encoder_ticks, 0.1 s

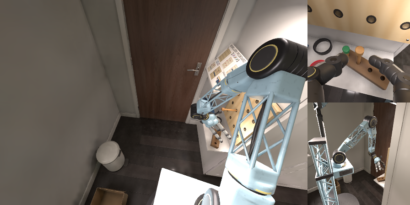R joints 8 42 21 126 87 -64 72, 630 -110 172, 26 -74 -62, -94 -33 0, 38, tips 0 -32 176, 30 125 157, 0 30 178, -30 125 157. Torso joints 507. Base. Camera 16 227 938, 66 20 -73, 29 -96 0
2134,2529,2289,3482,3040,1322,2864,38,0,-32,176,30,125,157,0,30,178,-30,125,157,507,0,0,2048

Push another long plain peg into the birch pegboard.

2136,2533,2286,3480,3034,1324,2865,38,0,-32,176,30,124,158,0,30,178,-30,125,157,506,0,0,2048
